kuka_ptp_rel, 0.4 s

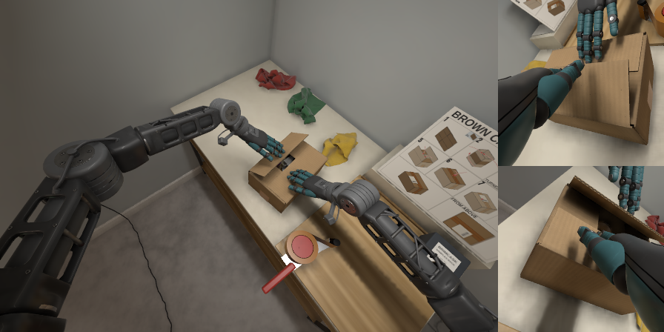R joints 26 45 -45 109 48 -61 1, 490 -156 918, -4 -5 -100, 71 70 -6, 30, tips 56 103 75, 27 143 97, 4 153 102, -18 144 98. L joints 76 24 -93 64 109 -54 -55, 612 59 961, -1 6 -100, -11 99 6, 28, tips 56 -104 75, 26 -141 100, 4 -153 103, -18 -145 97. Torso joints 452. Base. Head 10 62. Camera 224 11 1598, 46 8 -88, 17 -98 0

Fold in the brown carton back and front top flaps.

R: PTP_REL {A1 0.04, A2 -0.04, A3 0.00, A4 -0.07, A5 0.00, A6 0.01, A7 -0.04}
R: GRIP(15.3)
R: SET_middle({middle_x 0.6, middle_y -0.6, middle_z 1.1})
L: PTP_REL {A1 -9.36, A2 8.60, A3 6.19, A4 10.85, A5 7.73, A6 9.43, A7 -9.24}
L: GRIP(29.7)
L: SET_index({index_x 0.6, index_y -3.0, index_z -3.5})
L: SET_middle({middle_x 0.5, middle_y 1.1, middle_z 0.6})
